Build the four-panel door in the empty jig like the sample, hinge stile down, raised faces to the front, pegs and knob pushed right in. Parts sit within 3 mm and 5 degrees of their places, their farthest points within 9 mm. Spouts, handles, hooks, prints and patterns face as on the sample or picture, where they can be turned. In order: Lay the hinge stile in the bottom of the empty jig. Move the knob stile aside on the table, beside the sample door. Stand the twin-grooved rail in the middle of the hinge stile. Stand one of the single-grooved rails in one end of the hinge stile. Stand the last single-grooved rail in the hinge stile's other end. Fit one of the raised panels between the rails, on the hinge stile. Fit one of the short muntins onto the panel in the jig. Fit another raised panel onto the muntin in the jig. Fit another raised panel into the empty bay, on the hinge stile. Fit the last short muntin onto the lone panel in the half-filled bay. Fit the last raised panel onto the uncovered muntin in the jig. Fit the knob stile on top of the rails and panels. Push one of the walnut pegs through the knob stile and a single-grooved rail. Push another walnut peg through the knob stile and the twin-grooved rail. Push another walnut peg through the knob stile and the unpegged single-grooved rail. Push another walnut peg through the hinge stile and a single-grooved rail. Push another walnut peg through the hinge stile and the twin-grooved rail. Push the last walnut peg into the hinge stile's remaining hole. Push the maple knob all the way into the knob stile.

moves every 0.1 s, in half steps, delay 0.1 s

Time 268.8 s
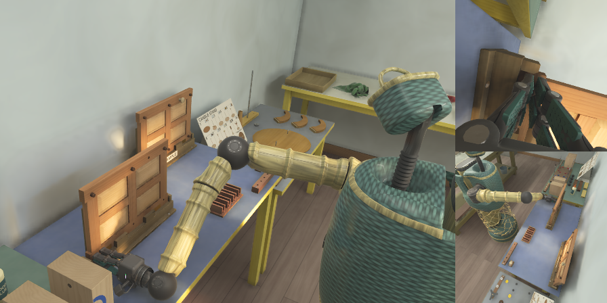C528 R421732497411501545499400500006e520661555

R483498513
R483498513
R481500513
R479500513
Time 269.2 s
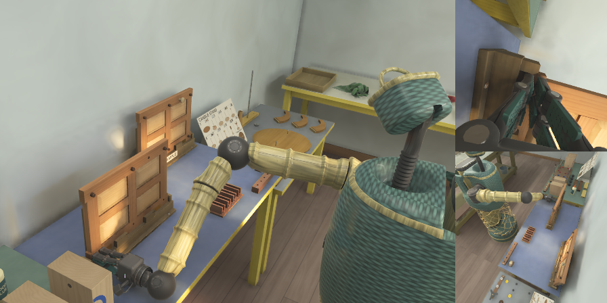C528 R420732497411501546499400500006e520661555

hold
hold
R485500511
R490500507
R496500504
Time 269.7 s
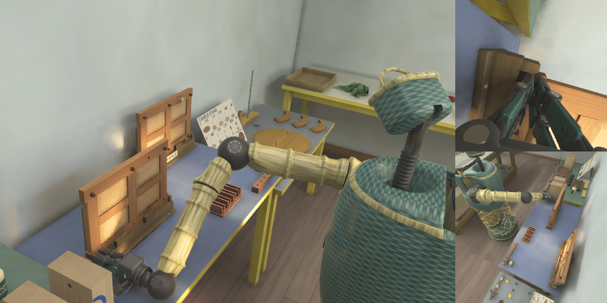C528 R420732497411500546500400500006e520661555

R500500500500500500518
hold
hold
R502500500
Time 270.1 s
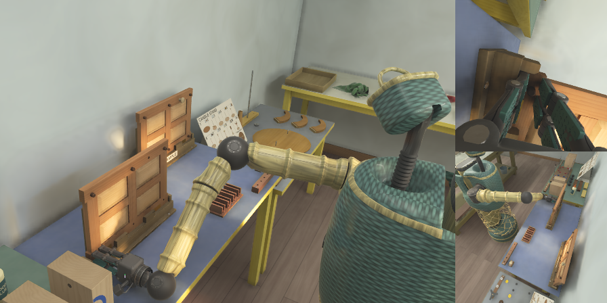C528 R420732497411500546500400500024e520661555

hold
hold
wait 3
R500500498
hold
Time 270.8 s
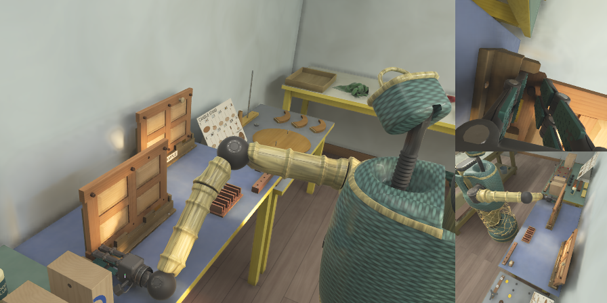C528 R420732497411500546500400500024e520661555

hold
hold
R506500496
R514500493
R536498490498500496500
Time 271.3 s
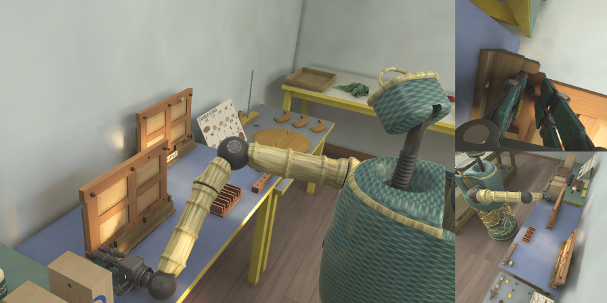C528 R421732496411500546500400500024e520661555

R558498491496500494500
R577494508493500488500
R588490531491502484500
R589486553491502482500
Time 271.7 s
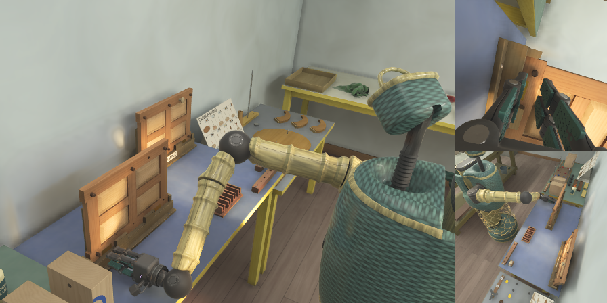C528 R435731497411508545493400504024e521657560

R586488563491500482500
R582488572491502482500
R578486576491502482500
R576486578491502480500e553472599
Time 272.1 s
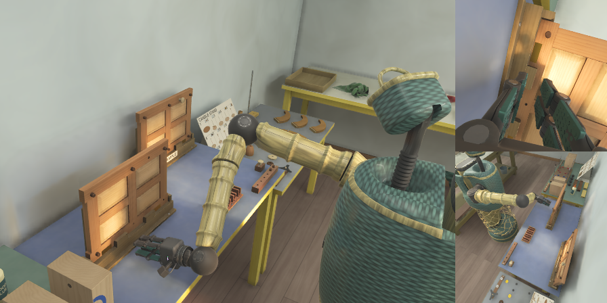C528 R453728511413523544480403510024e529649579

R574486580491502480500
R572488580491502482500
R571488582491500482500
R571488582491500480500
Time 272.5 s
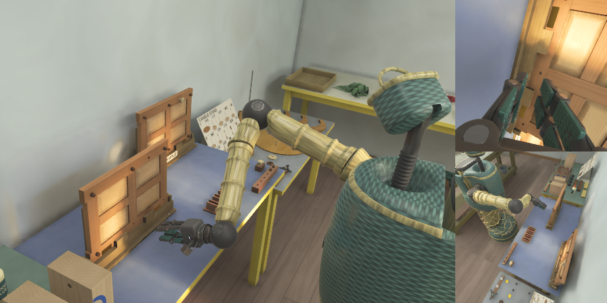C528 R470725527417537542467407517024e541642600

R571488584489502481500
R569490584489502481500
R567490585491502482500e601478589
R567490585491500482500e609478582
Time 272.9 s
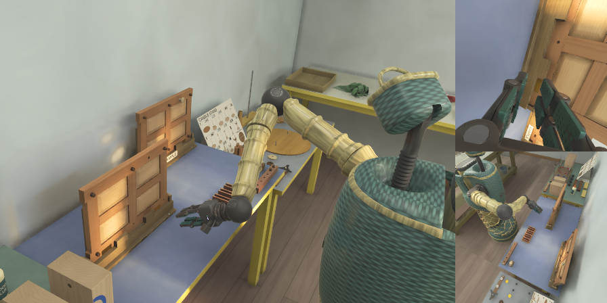C528 R485723546424551539454414524024e560635620

R567490587491500480500e618478580
R567488585491502480500e622482574
R567490585491502480500e628486567
R565490587491500480500
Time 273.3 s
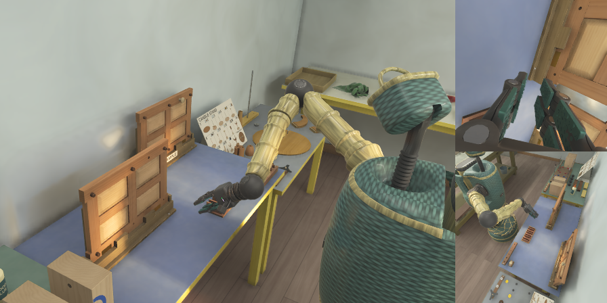C528 R499721564431564535443423529024e585631638

R565490585491500482500
R565490585491500482500
R565492585491500480500e638506539
R563492587491502480500e634514531
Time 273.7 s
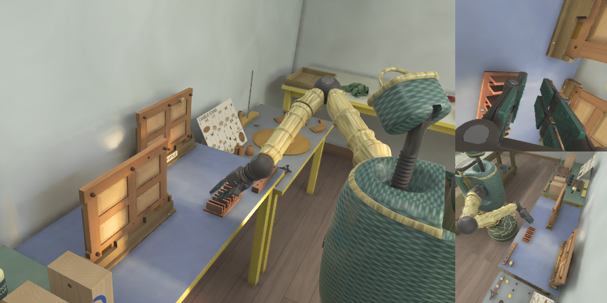C528 R514719583441575530433433534024e616629649

R563494587491502480500e629520523
R563494587491500480500
R563494585491500482500
R563494587491502482500
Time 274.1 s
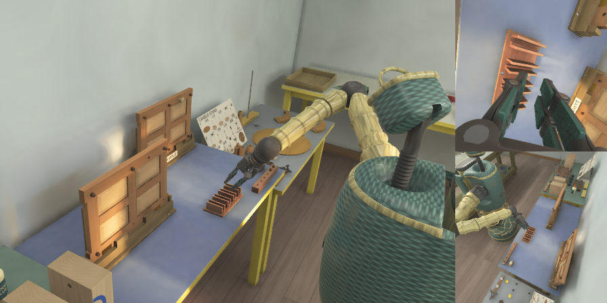C528 R527717602452584524425446538024e645634655

R561496587491502480500
R561496587491500480500
R561498589493500480500e584552495
R561498589493502480500e572552494
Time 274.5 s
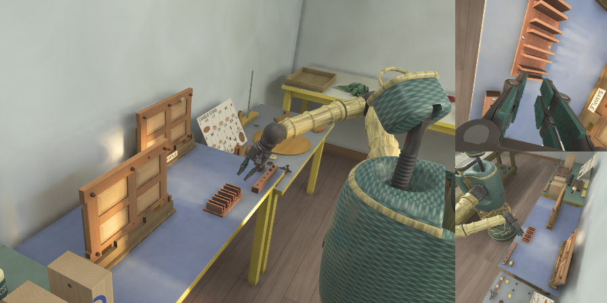C528 R541717621463591518419459542024e670643655

R561500589493502480500e566550492
R561502589493500480500
R561506589493500480500
R561508589493502480500
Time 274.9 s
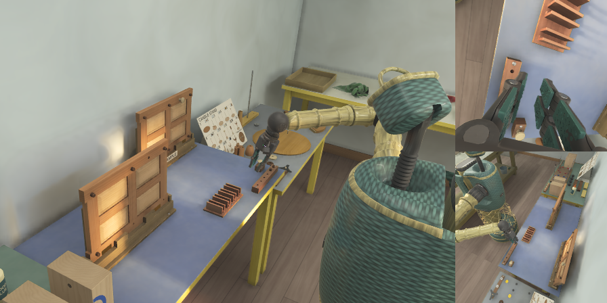C528 R554717640476596511414473544024e685655654

R561510589493502478500
R559516589493500478500
R557522585493500480500
R550534573493502482500
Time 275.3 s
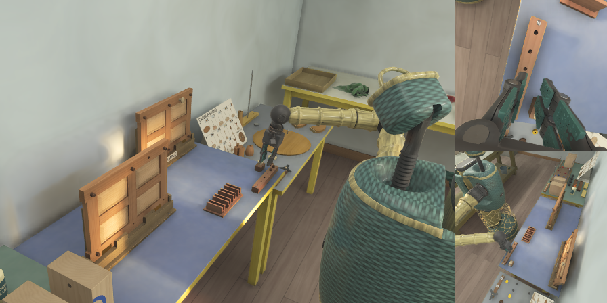C528 R567720659489599504411489545024e693663652

R539542558495502482500
R522536535497500486500
R507522514
R500508502
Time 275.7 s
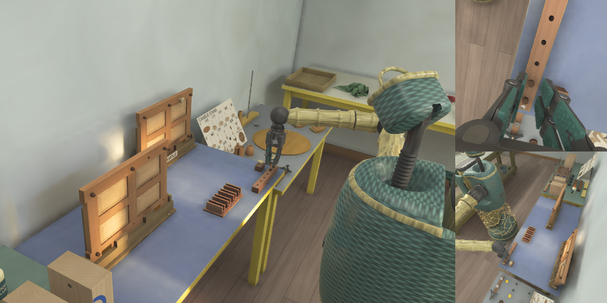C528 R574728670499600499411500545024e694664652

R500500498
hold
hold
hold
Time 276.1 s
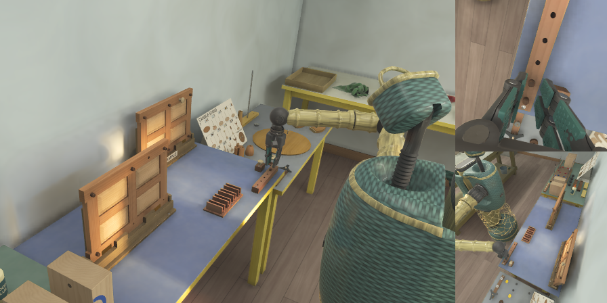C528 R574729670500600500411500545024e693664652

hold
R500504500
R500512500
R500522500
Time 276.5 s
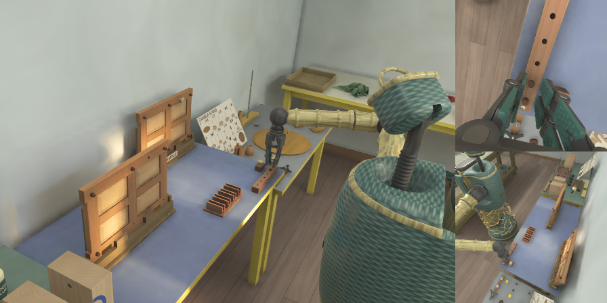C528 R574730670500600500411500545024e693664652

R500528498
R498526498
R500522498
R500514498
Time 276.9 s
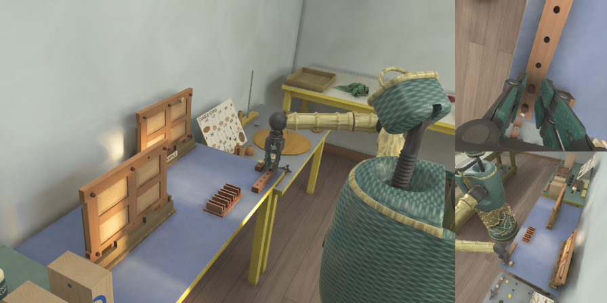C528 R574735670500600500411500545024e693664652

R500506498
hold
R500500500
hold
hold
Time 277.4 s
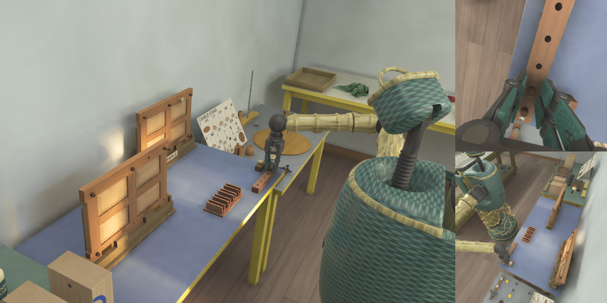C528 R574737670500600500411500545024e692664652

hold
hold
R498498498
hold
R500498498500500498500
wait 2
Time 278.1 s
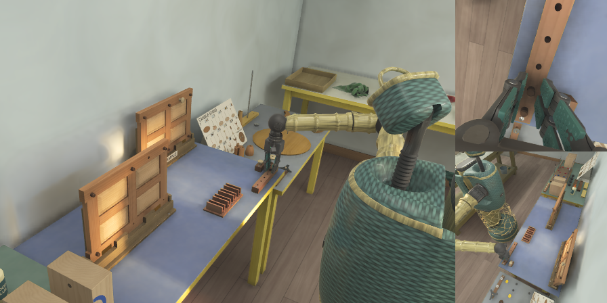C528 R574737670500600500411500545024e692664652

R500498500500500500476
hold
hold
hold
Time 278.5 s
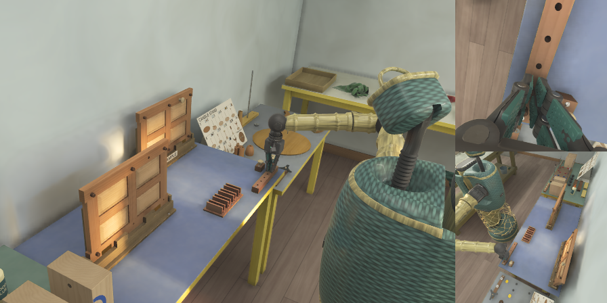C528 R574737670500600500411500545007e692664652

hold
hold
R500494498
R500488498
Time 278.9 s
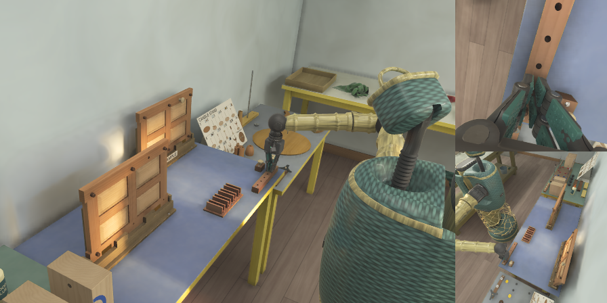C528 R574737670500600500411500545006e692664652

R498474498
R498458496500500502500
R493442488502500506500
R485434475507500510500
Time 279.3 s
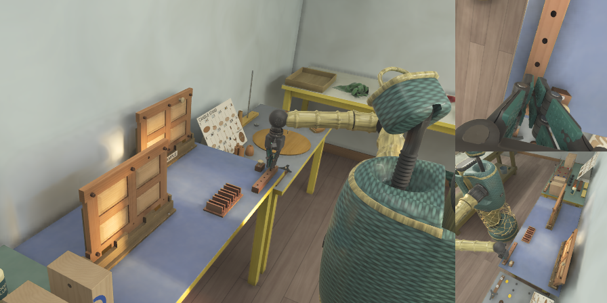C528 R574730670499600500411499546006e693664652

R465442452509500514500
R450456429509500520500
R441470417511500521500
R439482411511500521500
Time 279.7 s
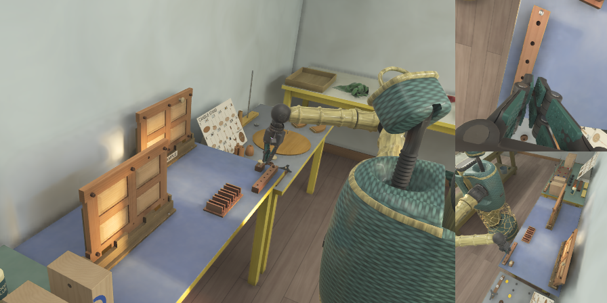C528 R566719658487599507412485545006e694663651

R439490411511500521500
R439496411509500524500
R439500413509498524500
R437502413509498524500
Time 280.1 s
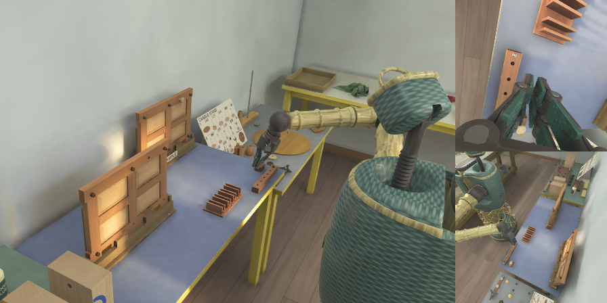C528 R553717639472595516416468543006e688657653

R435502413511500523500e441464511
R437504413511500523500
R437506413509498524500
R437508413509498524500
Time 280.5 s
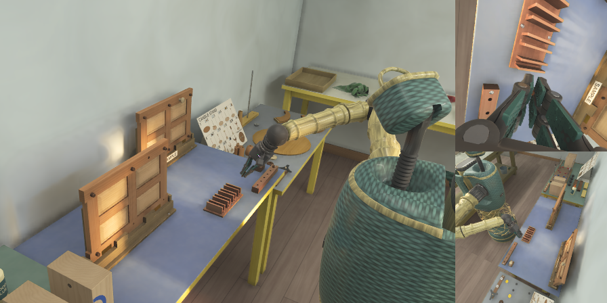C528 R539717621456587524423450540006e675648655

R435508413511500523500
R435508415511500523500
R435510415511500521500e372476497
R435510415511498521500e365486491
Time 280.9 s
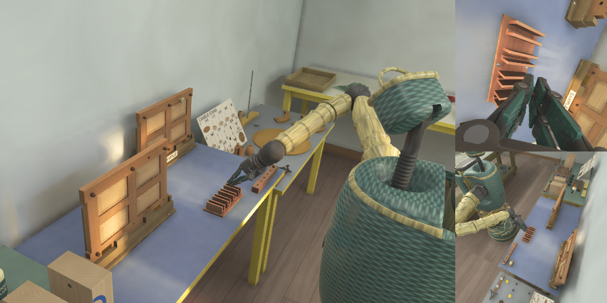C528 R526719602443576530432435535006e651638656

R433510415511498523500e361492485
R433510415511500523500e355502478
R433512417511500523500e352512470
R431512418511500523500e352516460
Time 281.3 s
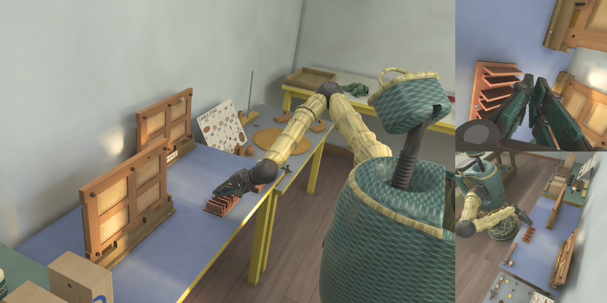C528 R511721584431563536444422529006e620636653

R432512420511498521500e357522452
R434512419513498521500e363528445
R432512422513500523500
R432514422511500523500
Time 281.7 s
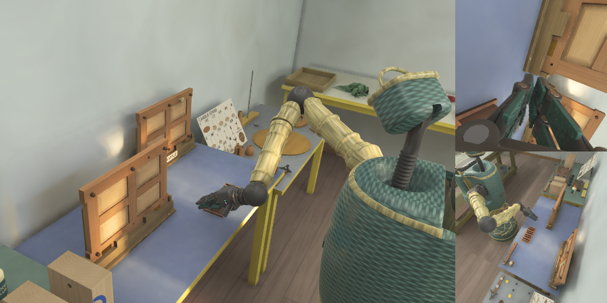C528 R497724567422547541458412521006e589640642

R430514422511500521500
R430514424511500521500
R426512426511500521500
R424512430511498523500e412540421
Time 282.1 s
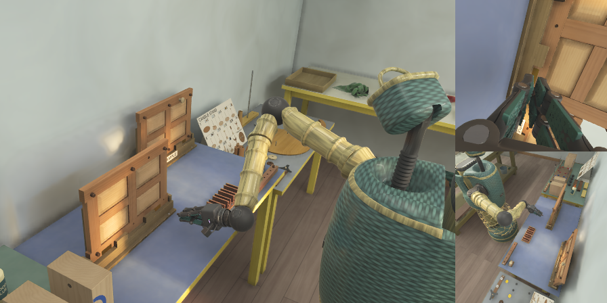C528 R481727550416530544473405514006e562647626

R422514432513498523500e420546420
R419514438513500521500e428542420
R413512451511500521500e438532423
R410510467511498519500e453526436
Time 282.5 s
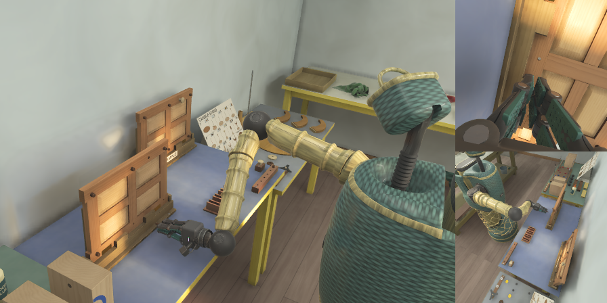C528 R463730535412511546490401505006e544657608

R425508490509498514500e472516459
R448504509504500508500
R471498514
R486498509
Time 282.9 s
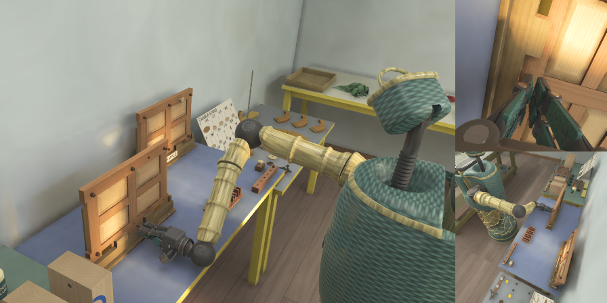C528 R449731533411500546500400500006e537661597

hold
hold
R500500502
hold
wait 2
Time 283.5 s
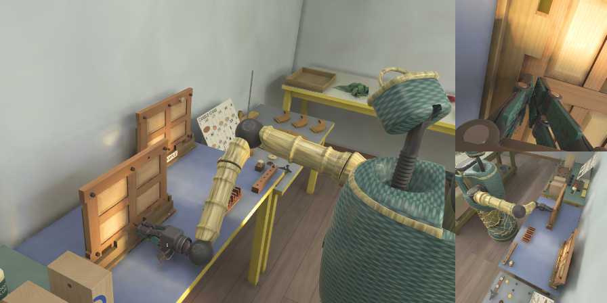C528 R447731534411501546499400500006e537661598

R500500502
hold
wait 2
R496500502
R490500507
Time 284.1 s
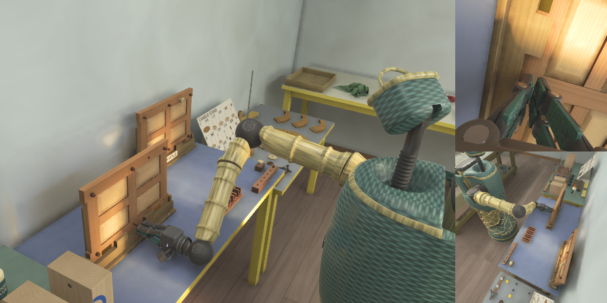C528 R447731534411501546499400500006e537661598

R484500509
R480500509
R481498511
R481498511
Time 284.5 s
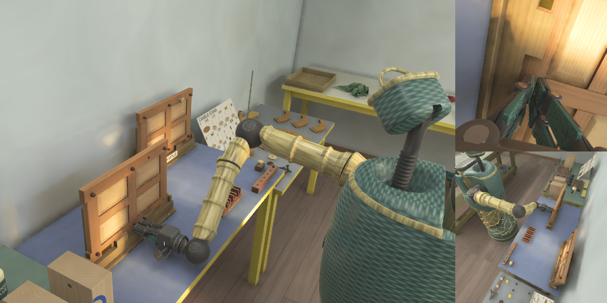C528 R444732536411501546499400500006e537661598

R484500509
R490500507
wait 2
R492500504
R490500507
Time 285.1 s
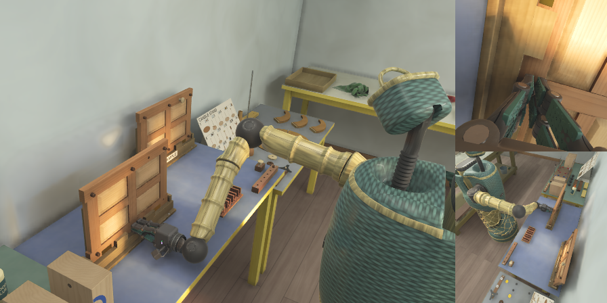C528 R443731537411501546499400500006e537661598

R484500509
R483500511
R482500509
R483500511
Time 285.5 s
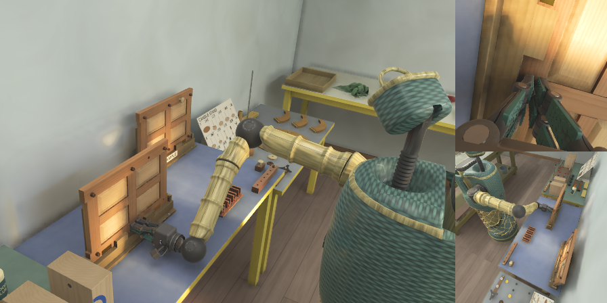C528 R441731537411501546499400500006e537661598

hold
hold
R490500507
R500500502500500500518
R500500500
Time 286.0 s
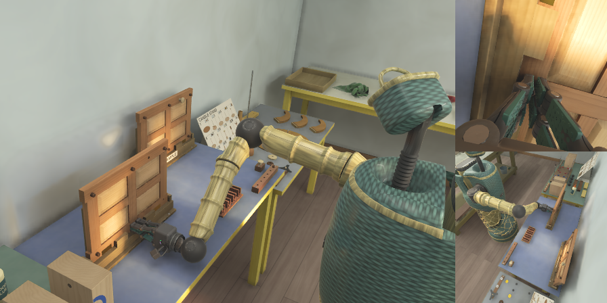C528 R441731537411501546499400500006e537661598

hold
hold
hold
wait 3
R502500498
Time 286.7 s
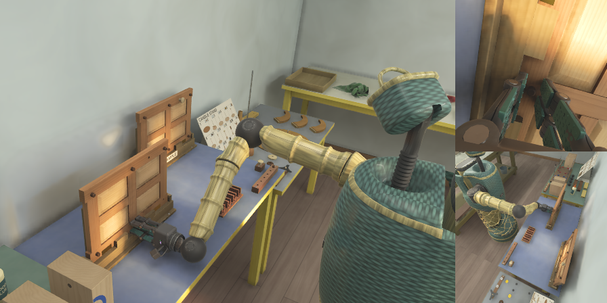C528 R441732537411501546499400500024e537660598

hold
hold
hold
R506500496
R514498493
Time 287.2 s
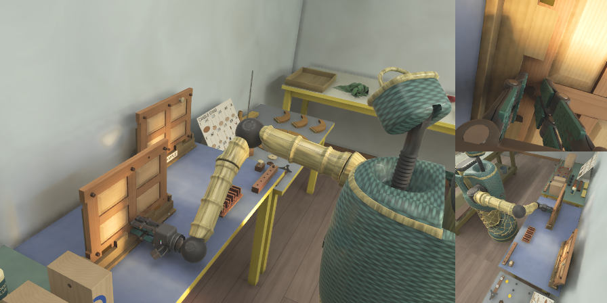C528 R442732537411501546499400500024e537660598

R533498488498500496500
R555498489496500492500
R577494508493500488500
R590488529491500482500
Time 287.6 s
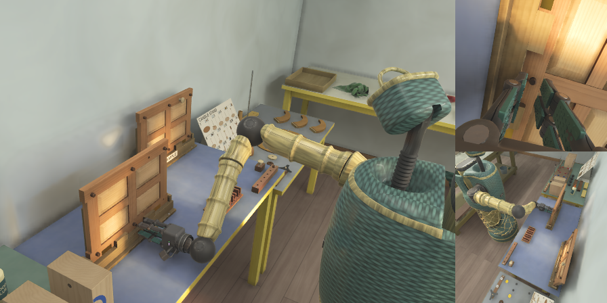C528 R451731535411506546495400502024e538659600

R593486549489500479500
R587486561489502479500
R582488568489502479500
R578486572489500479500
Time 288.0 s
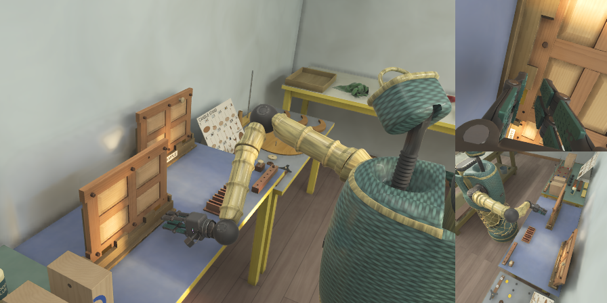C528 R471728546413523545480403510024e551652615

R578486576489500479500e603468585
R576486578489502479500
R574486578489502479500
R572486578489500479500
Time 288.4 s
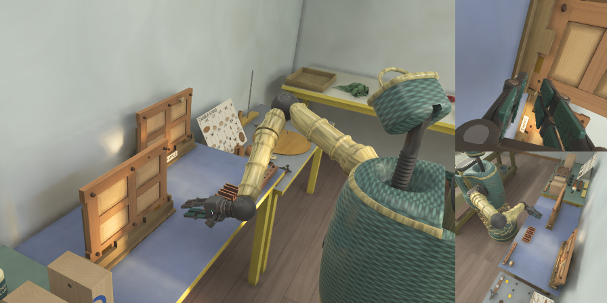C528 R487726563418540542465408518024e572644633

R572488580489500479500
R573488582489502479500
R570488580489502479500e641482550
R568488580489500479500e649488544
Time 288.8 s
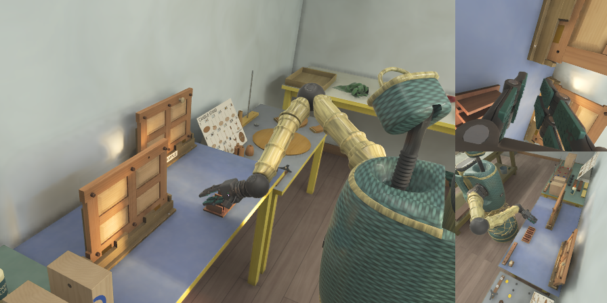C528 R503723580426555539451417525024e600637647

R569490582489500479500e648492534
R569488582489500479500e648496524
R569490582489500477500e643504516
R567490583489502477500e637512511
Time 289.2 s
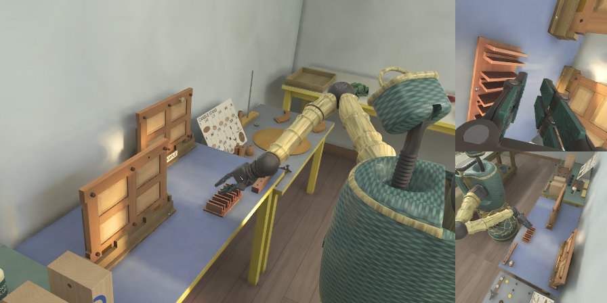C528 R518721598436569533438428531024e633636655

R565490583489502479500
R565492585489500479500
R567492585489500479500
R567494585491502478500
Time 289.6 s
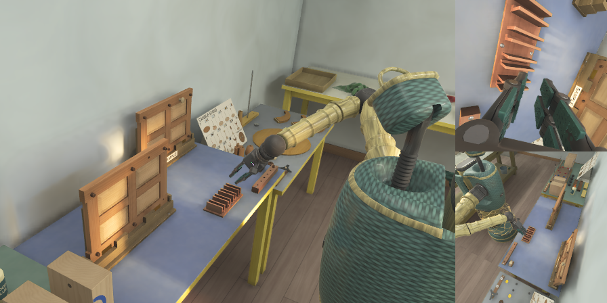C528 R533719616448581526428442537024e663641656

R565494585491502476500
R565496587491500476500
R565498587491500476500
R565498589491502476500
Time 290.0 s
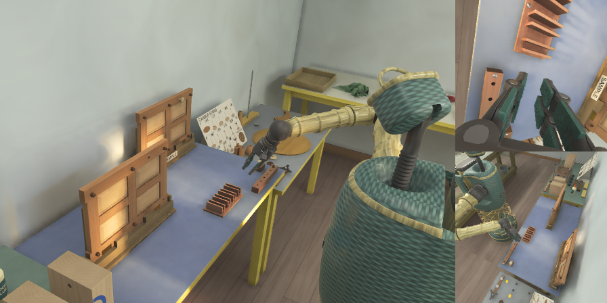C528 R547718635461590519420457541024e684652654

R565498589491502476500
R565500589491502476500
R565504589491502476500
R563508589491500476500
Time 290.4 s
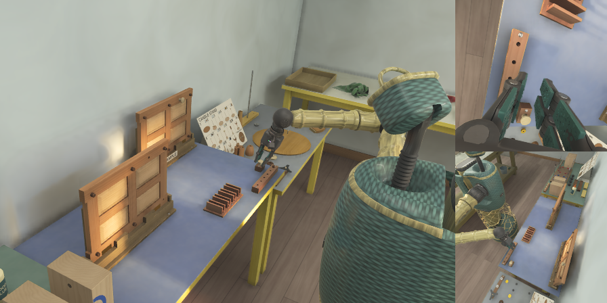C528 R561718654476596511414473544024e694663651

R563514587491500476500
R561522585493502476500
R552534573493502478500
R541540558493500480500
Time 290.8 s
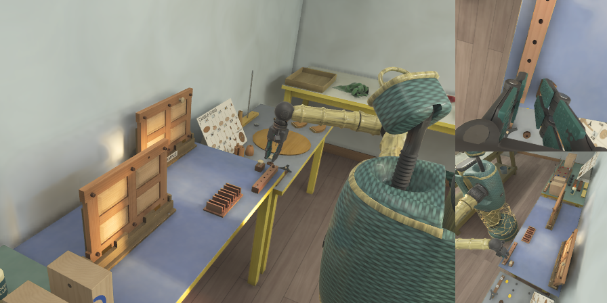C528 R574722672491600503411490545024e698668650

R526534535497500484500
R511522513
R502508502502500496500
hold
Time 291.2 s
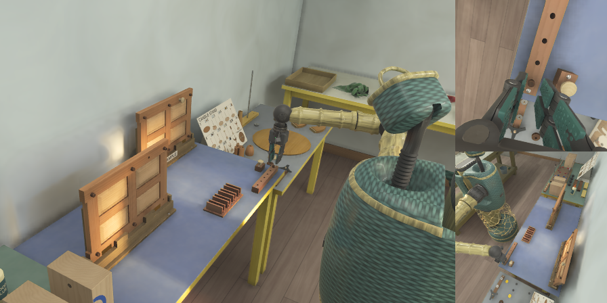C528 R579729679499600500411499545024e696666651

hold
hold
hold
hold
